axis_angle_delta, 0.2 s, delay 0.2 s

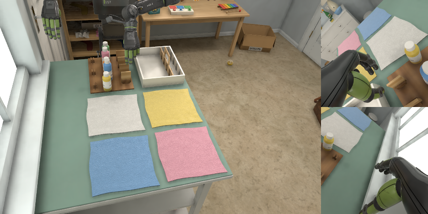R 500 -299 1062, 0 0 -100, 100 0 0, 96, tips 15 -12 123, 21 106 124, 4 106 125, -13 107 122, -28 104 102. L 618 30 960, 0 0 -100, -100 5 0, 39, tips 15 -21 125, 24 -77 125, 6 -72 125, -10 -40 66, -21 -39 60. Base. Camera 1691 -54 1682, -69 18 -70, 18 98 7

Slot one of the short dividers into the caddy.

right position: 0.0 0.0 0.0; thumb: 0.0 0.0 0.0
left position: 0.2 -1.4 -2.7; rotation: 0.02 -0.01 1.00 6.5; gripper: 2.9; thumb: 0.1 -0.6 -0.1; index: 0.0 0.8 0.0; middle: 0.0 0.4 -0.1; ring: 0.0 0.0 -0.1; little: 0.0 -0.1 -0.1
base: 0.0 0.0 0.0
